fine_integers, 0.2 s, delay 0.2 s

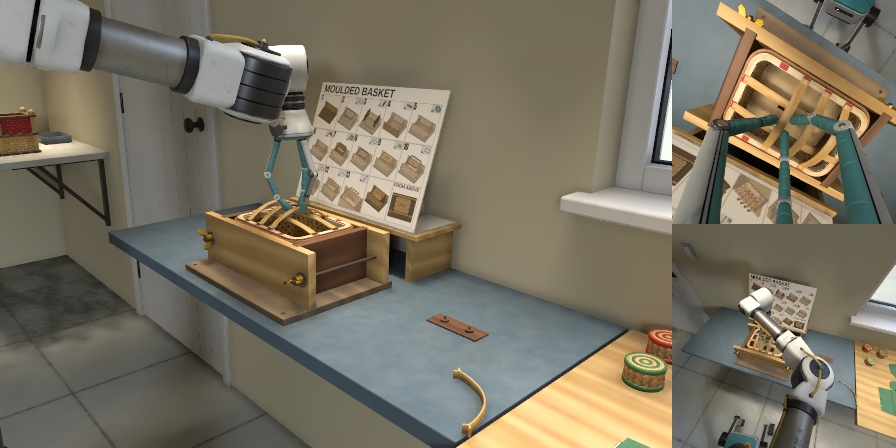R 668 -103 162, -1 -7 -100, 12 99 -7, 20, tips 0 -17 200, 14 9 199, -13 9 199. Base. Camera -170 -980 483, 71 65 -28, 67 -74 0
66762,-10286,16250,-1950,-31284,1161,2005,0,-1750,19966,1372,875,19896,-1288,862,19901,0,0,0

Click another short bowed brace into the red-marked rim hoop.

66774,-10283,16331,-1950,-31284,1159,2872,0,-2019,19961,1790,1009,19961,-1871,1010,19969,-9,-1,1
